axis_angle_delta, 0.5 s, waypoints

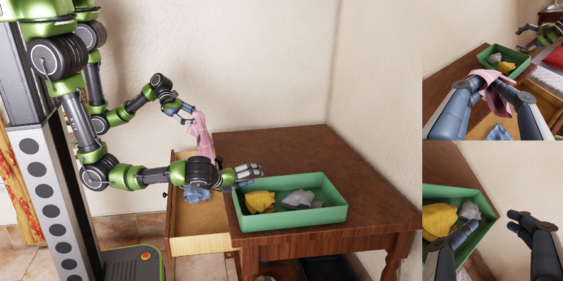R 626 -299 959, 95 24 -19, 28 -47 83, 49, tips 0 -34 145, 12 33 147, -12 33 146. L 469 -1 1063, 75 -51 -43, -65 -68 -34, 0, tips 0 1 143, 12 -2 146, -12 -5 149. Base. Camera 369 -1182 1542, 12 89 -43, 99 -16 -5

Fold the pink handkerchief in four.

right position: -2.6 10.1 -0.7; rotation: 0.90 0.08 0.43 16.2; gripper: 5.0; thumb: 0.0 0.0 0.0; index: 0.0 0.0 0.0; middle: 0.0 0.0 0.0
left position: 2.5 3.3 6.1; rotation: 0.14 -0.91 -0.38 17.8; thumb: 0.0 -2.5 -1.7; index: 0.0 2.4 -1.5; middle: 0.0 2.9 -1.8
